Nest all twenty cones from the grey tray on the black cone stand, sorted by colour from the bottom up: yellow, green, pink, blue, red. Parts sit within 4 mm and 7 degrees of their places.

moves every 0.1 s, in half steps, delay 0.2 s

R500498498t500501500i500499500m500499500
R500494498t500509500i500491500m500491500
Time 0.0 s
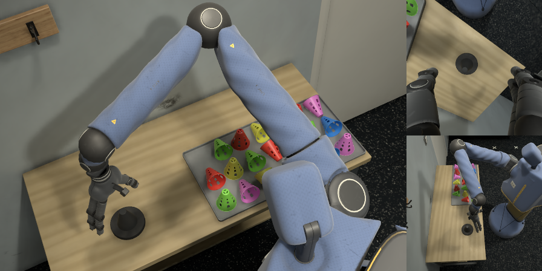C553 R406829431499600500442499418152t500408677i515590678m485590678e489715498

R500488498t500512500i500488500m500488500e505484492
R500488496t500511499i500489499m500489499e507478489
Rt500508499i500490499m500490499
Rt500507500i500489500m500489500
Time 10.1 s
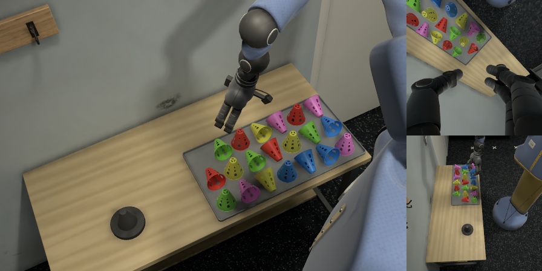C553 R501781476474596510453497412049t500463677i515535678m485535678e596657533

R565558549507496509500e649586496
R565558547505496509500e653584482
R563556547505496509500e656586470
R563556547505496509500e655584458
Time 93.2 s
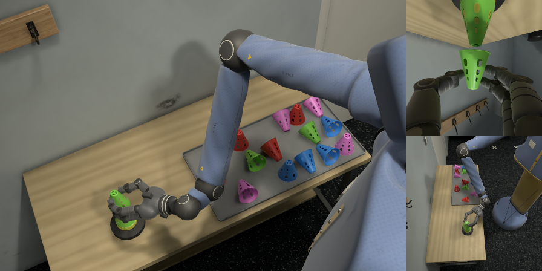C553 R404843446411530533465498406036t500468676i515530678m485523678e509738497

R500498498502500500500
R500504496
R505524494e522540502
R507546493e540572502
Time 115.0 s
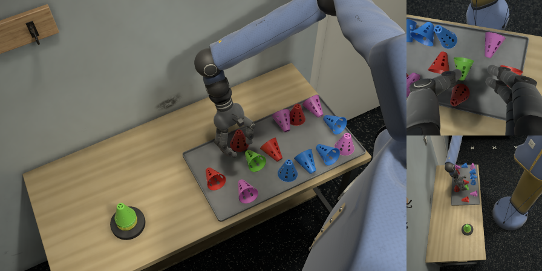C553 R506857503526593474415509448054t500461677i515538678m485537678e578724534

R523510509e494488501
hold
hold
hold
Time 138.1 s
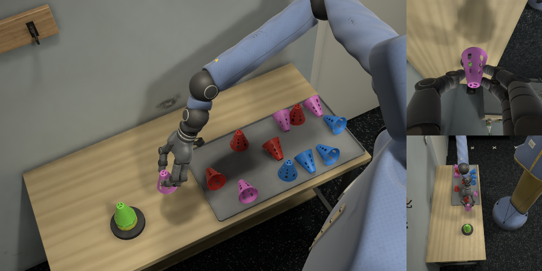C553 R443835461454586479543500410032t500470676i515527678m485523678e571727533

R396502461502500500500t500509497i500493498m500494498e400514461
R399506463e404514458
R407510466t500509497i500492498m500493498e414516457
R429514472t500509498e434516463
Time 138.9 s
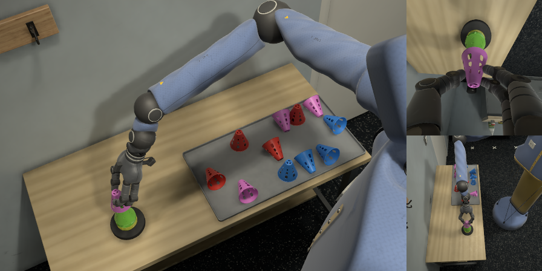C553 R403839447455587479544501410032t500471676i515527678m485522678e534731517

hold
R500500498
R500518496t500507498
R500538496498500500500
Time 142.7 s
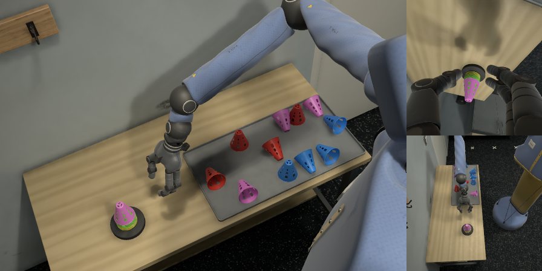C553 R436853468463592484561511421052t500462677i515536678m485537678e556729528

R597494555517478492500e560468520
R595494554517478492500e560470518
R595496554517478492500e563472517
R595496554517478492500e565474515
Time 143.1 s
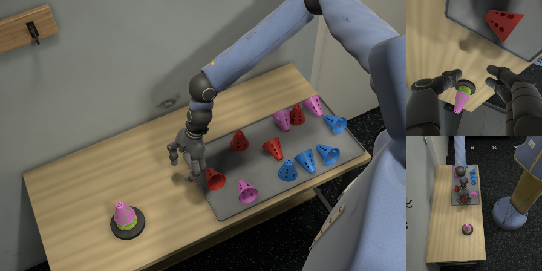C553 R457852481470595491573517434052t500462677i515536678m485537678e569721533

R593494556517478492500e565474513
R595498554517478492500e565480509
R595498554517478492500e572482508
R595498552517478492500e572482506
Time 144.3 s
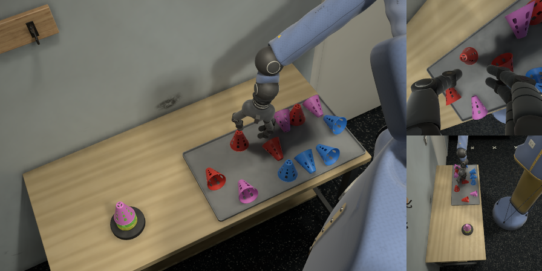C553 R518853519482597515596521483052t500462677i515536678m485537678e619707537

R597502555519480494500
R595502554519480494500
R595504552517478494500
R597506555517478494500
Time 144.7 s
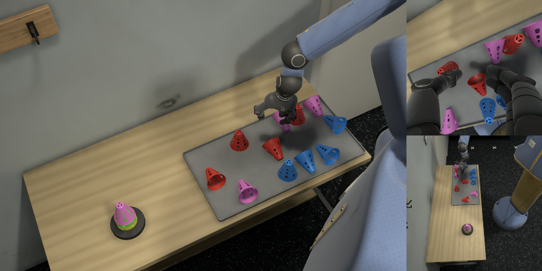C553 R536853530484596523599517500052t500462677i515536678m485537678e641708533

R595506552517480494500
R595508552519480496500
R595510552517478496500
R595514552517480496500
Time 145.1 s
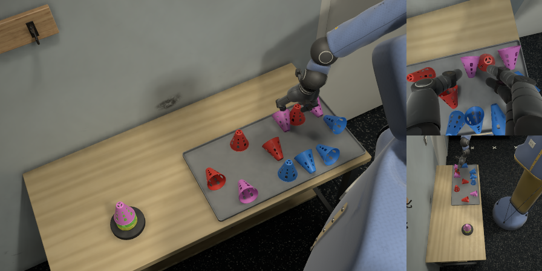C553 R559855545484593534598510519052t500462677i515536678m485537678e661706525

R585516547515484496500
R569516535508490497500
R546512525504496500500
R523506512
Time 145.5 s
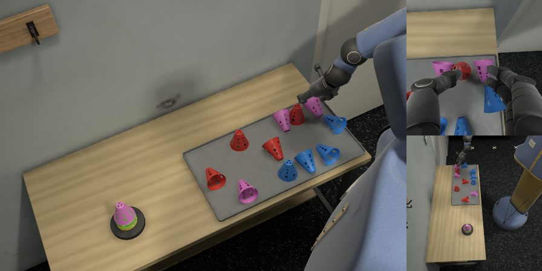C553 R579859557482589542594504534052t500462677i515536678m485537678e676704517

R508500503502500500500
R500496498
hold
hold
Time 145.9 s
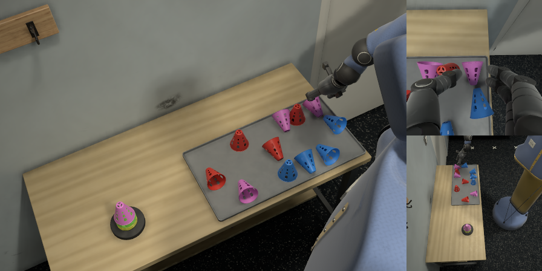C553 R585861561481588543593503536052t500462677i515536678m485537678e679704515

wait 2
R498494496
hold
R500496498
hold
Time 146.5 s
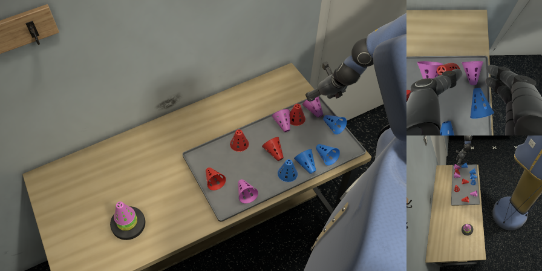C553 R585861560481588543593503536052t500462677i515536678m485537678e679704515

hold
R496516498
R492536495
R494554495500502500500
R496562496
R500558496
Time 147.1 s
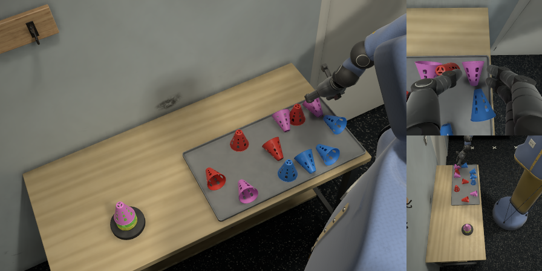C553 R584863561481588543593503536052t500462677i515536678m485537678e676705517

R500546496
R502536496
R502528496
R500514496
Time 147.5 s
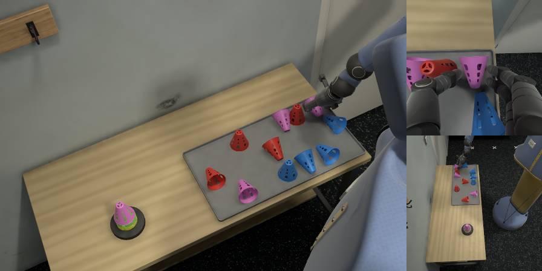C553 R583876560481588543594503535052t500462677i515536678m485537678e667710522

hold
R500498498
hold
hold
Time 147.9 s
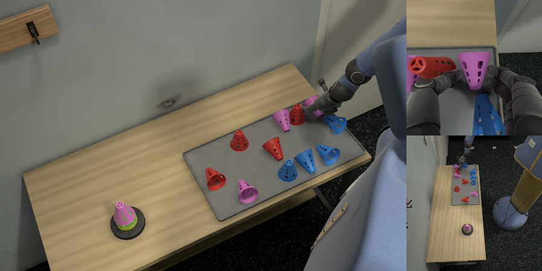C553 R583882560481588543594503535052t500462677i515536678m485537678e664712523

hold
Rt500506500i500495500m500494500
hold
Rt500507500i500495500m500494500
Rt500501500i500499500m500494500
Rt500500499m500494500
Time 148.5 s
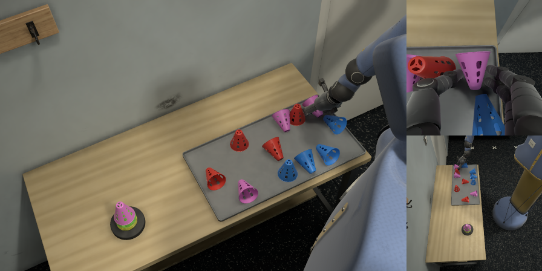C553 R583882560481588543594503535046t500466677i515534678m485533678e663712523

Rt500500499m500498500
Rt500508498i500496499m500498499
Rt500512497i500493498m500497498
Rt500514497i500491498m500494498
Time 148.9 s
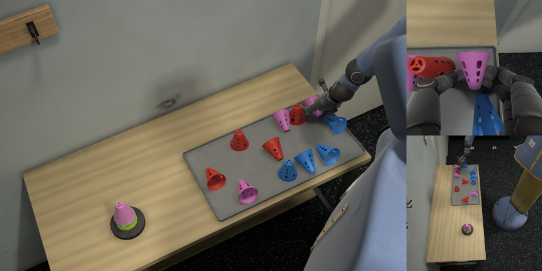C553 R584882560481588543594503535043t500465677i515534679m485528679e663712523

Rt500511497i500490498m500493498
R500484498
R500464498m500492498
R500440498
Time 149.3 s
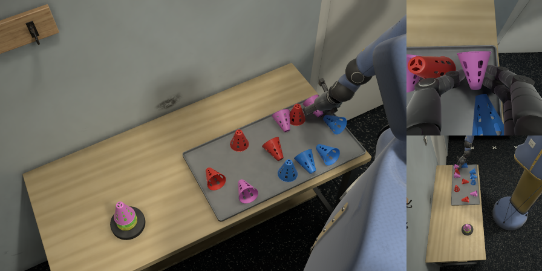C553 R583882560481588543594503535039t500470676i515534678m485529678e663712523

R500418498
R500414498
R500430498
R498454498
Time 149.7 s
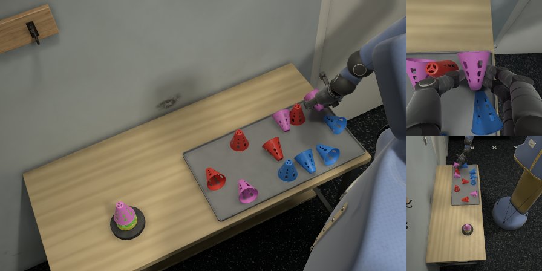C553 R584871560481588543594503535038t500470676i515533678m485528678e672707519

R498478498
hold
hold
hold
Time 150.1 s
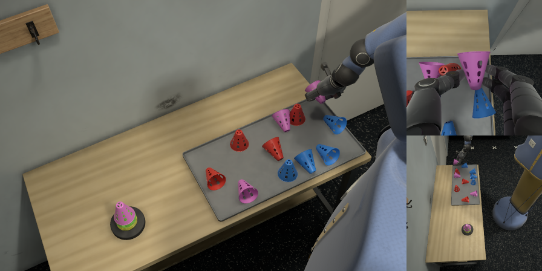C553 R584861560481588543594503535038t500470676i515532678m485528678e678704516

R479488486
R455478471498500500500
R430474456490504499500
R415472449480506498500
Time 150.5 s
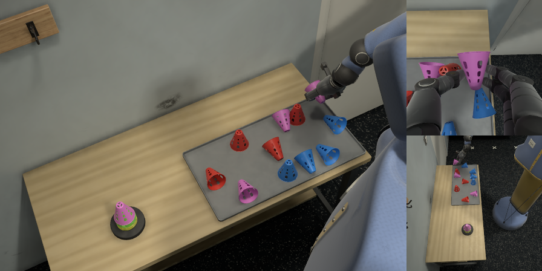C553 R582860559481588543594503535038t500470676i515532678m485528678e678704516

R405472446474508499500
R403474445470510499500
R405474446468510497500
R405476444468510497500e411510541
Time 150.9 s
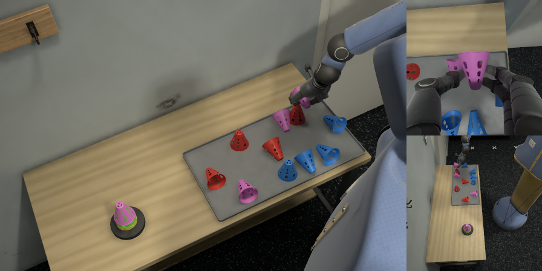C553 R565855549482593533595507531038t500470676i515532678m485528678e668706522

R405478444468510499500e409502539
R403478443468510499500e408506534
R405478444468508497500e408510530
R404480441468508499500e411510527
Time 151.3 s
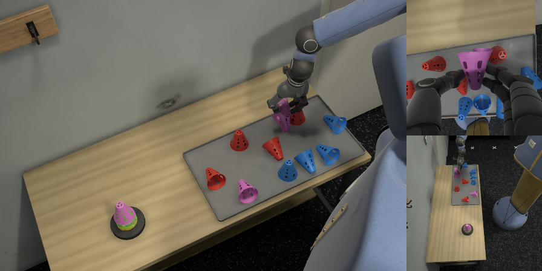C553 R545851537485598512597512522038t500470676i515532678m485528678e651708530

R403480443468510499500
R405478446468510499500t500509498i500490497
R405480444468510499500
R405482444468510499500
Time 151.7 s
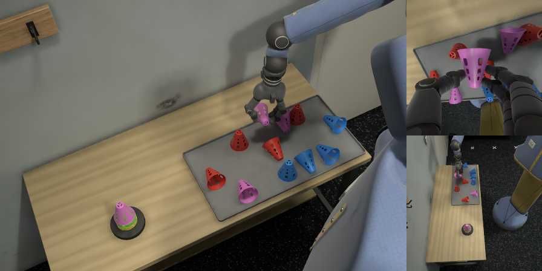C553 R525847524486599491598515512035t500471676i515532678m485526677e632710535

R403484443468508499500e415514509
R405484444468508501500
R405484444470510501500
R407484444470510501500
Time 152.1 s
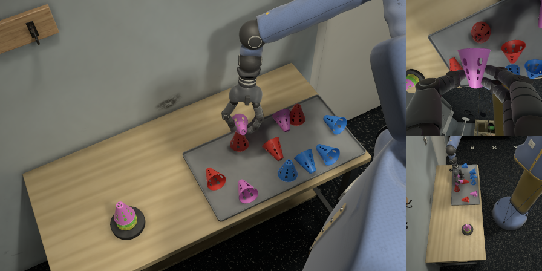C553 R504843512487594469599515502035t500471676i515531678m485526677e613713538

R405484444470510501500
R407486444470510499500
R406488442468510499500e419538489
R405488444468510501500e425538486
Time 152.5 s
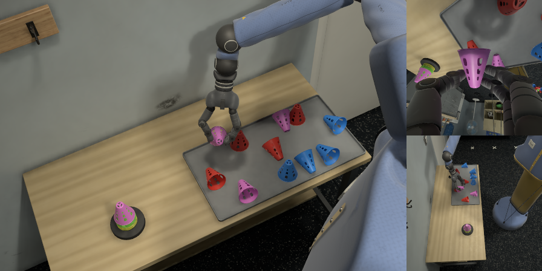C553 R487841501485586452599514493035t500471676i515531678m485526677e597719537

R407490444470510501500
R407490444470510501500
R406490442470510501500
R408492442470510501500
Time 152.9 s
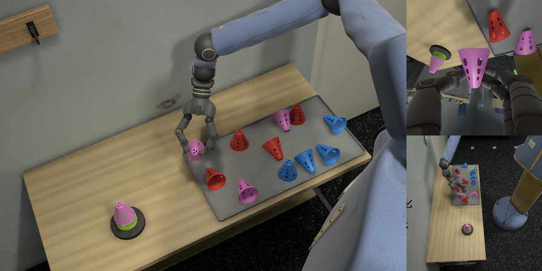C553 R464838487482572433598509483035t500471676i515531678m485526677e580726534

R408494442470510501500
R406494442470512501500
R406496440470512501500
R408498440470510501500
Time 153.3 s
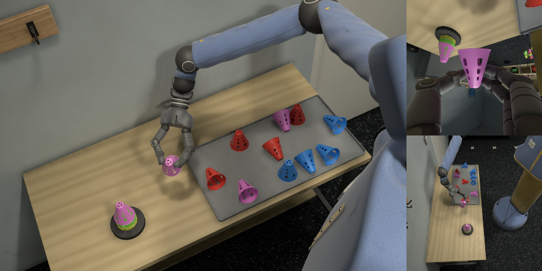C553 R446836476478557421597504476035t500471676i515531678m485526677e565738528

R408500440470510501500
R406504440470512501500
R410510442472512501500
R415512445476510499500
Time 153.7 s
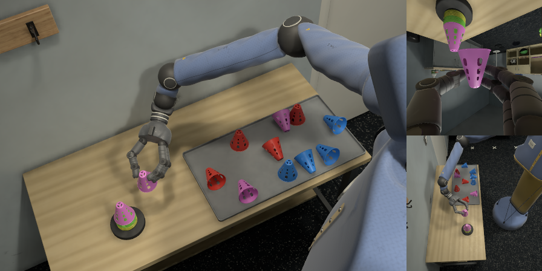C553 R423835462472536411595496469035t500471676i515531678m485526677e550751518

R432514457486508501500
R453514469
R477506486
hold
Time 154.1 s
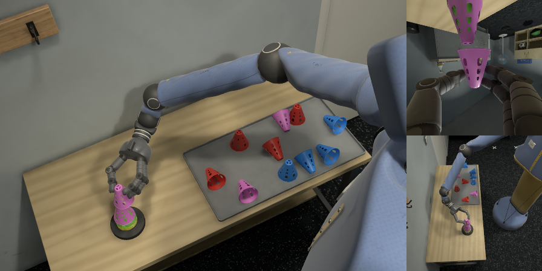C553 R405838451467520408593489465035t500471676i515531678m485526677e535762504

hold
hold
R502520496
R502542498500500502500
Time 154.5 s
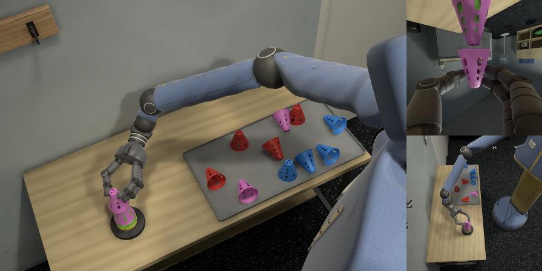C553 R402839449466520408593490464035t500471676i515531678m485526677e533763502

R502560496
R502566496502500502500
R502558496
R502542498
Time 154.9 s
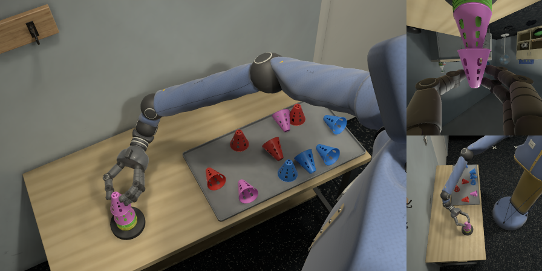C553 R402847450466519408593490464035t500471676i515531678m485526677e529765498

R500530498
R500526496
R500514496
hold
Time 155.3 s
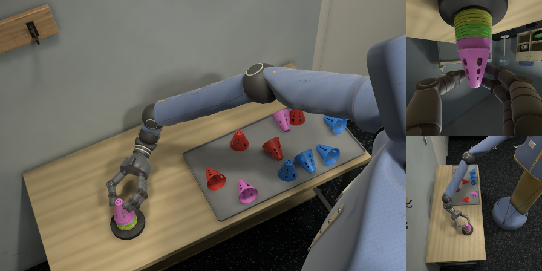C553 R402857450466519408593491464035t500471676i515531678m485526677e524769492

hold
hold
Rt500507498i500493498m500496499
Rt500502500i500497500m500499500
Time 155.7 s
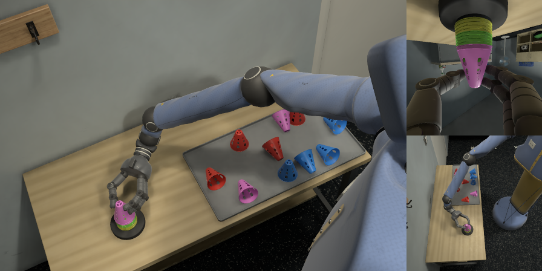C553 R402860450466519408593491464036t500470677i515532678m485526677e523769491

Rt500499500i500501500m500501500
Rt500498500i500502500m500502500
Rt500497500i500503500m500503500
Rt500496500i500504500m500504500
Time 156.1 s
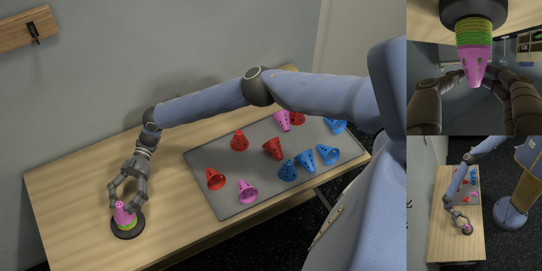C553 R402860450466520408593491464039t500469677i515533678m485527678e523769491

Rt500492500i500507500m500509500
Ri500504500m500509500
Ri500501500
hold
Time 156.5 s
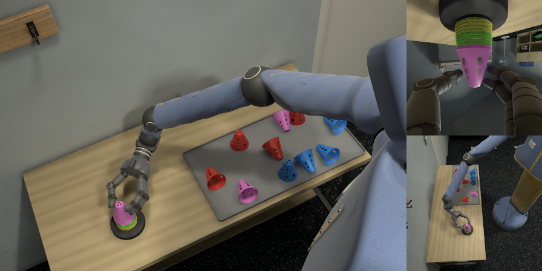C553 R402860450466520408593491464051t500463677i515538678m485534678e523769491

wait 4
R502498496
hold
hold
R502496496
hold
R504494498
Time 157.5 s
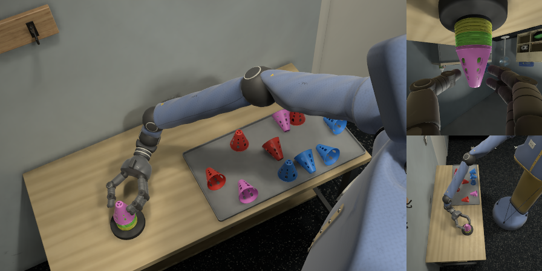C553 R402860450466520408593491464056t500460677i515538678m485538678e523769491

R511476507
R520456518500502498500
R532452521506510497500e575502554
R540458516513518495500e615526556
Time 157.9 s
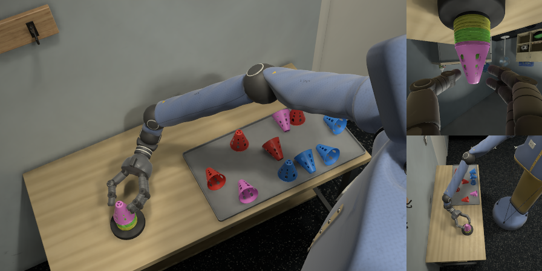C553 R404857451466520408593491463056t500460677i515538678m485538678e525769493

R545466515517522494500e636538547
R543472513519526492500
R541480510519530488500
R541482508517532488500
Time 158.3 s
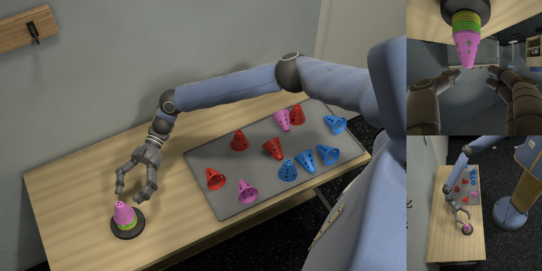C553 R411849455455530416586492450056t500460677i515538678m485538678e550772506

R540484506517532488500
R542486506518530486500
R542486506516530486500
R542490504516532486500
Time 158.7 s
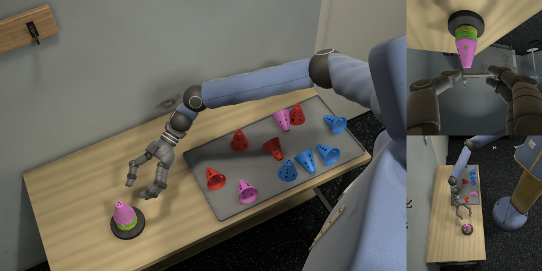C553 R420846458441546434571493430056t500460677i515538678m485538678e576777512

R542492502514532483500
R542492502514530481500
R542492502514530481500
R540494500512530481500
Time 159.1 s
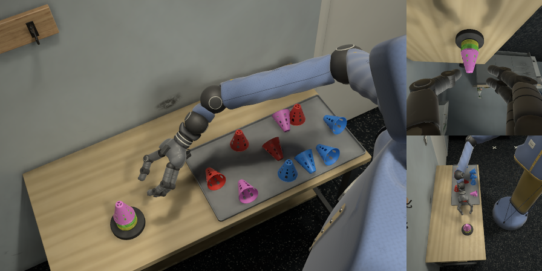C553 R429845461434560455552493415056t500460677i515538678m485538678e591776515

R540496502510530479500
R538496502508530479500
R538496502508530479500
R540496502509530477500
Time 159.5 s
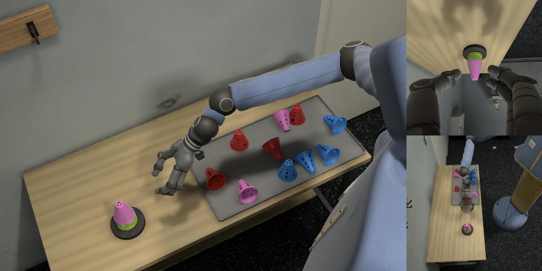C553 R438845462436572475531495405056t500460677i515538678m485538678e597774516

R540498502507530477500
R538500502505530476500
R538502502503530474500
R536500502501530474500
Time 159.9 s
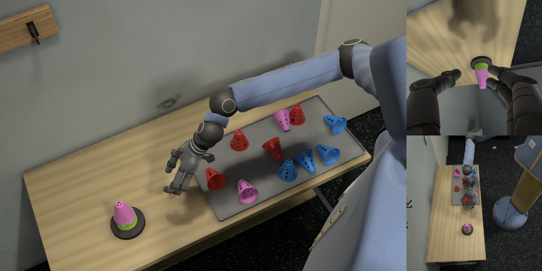C553 R446845464444582493508496400056t500460677i515538678m485538678e596773517

R536500502501532474500
R538502502499532474500e437478505
R538502502499530474500e432454517
R538502504497530474500e429434527
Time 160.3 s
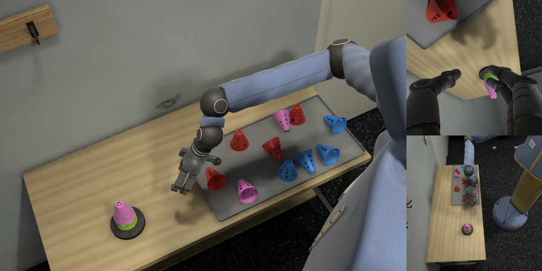C553 R455846465458591504484497401056t500460677i515538678m485538678e587772517

R538504504495532473500e429428527
R538504504493532473500e435426525
R538502504491530475500e443424522
R540504506491530475500e453426521
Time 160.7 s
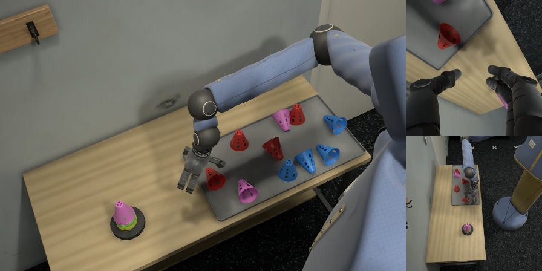C553 R463847467475596509461498408056t500460677i515538678m485538678e574761521

R540504506489532475500e462430518
R540504506486532476500e470432517
R540504504486530478500e478436516
R540506506484530478500e486438517
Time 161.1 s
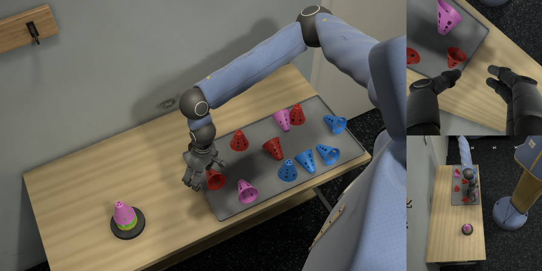C553 R472849469492600505441499419056t500460677i515538678m485538678e565746525

R540506506482530480500e493446513
R540506506482532482500e501448514
R542506506482532482500e515462514
R541506508482532484500
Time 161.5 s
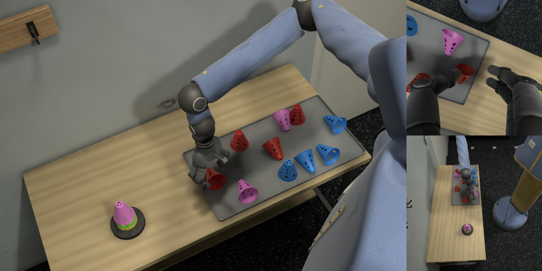C553 R481851470506600495424501434056t500460677i515538678m485538678e562733529

R539508508479530486500
R541512508479530488500
R540512506479532490500
R540512506479532490500
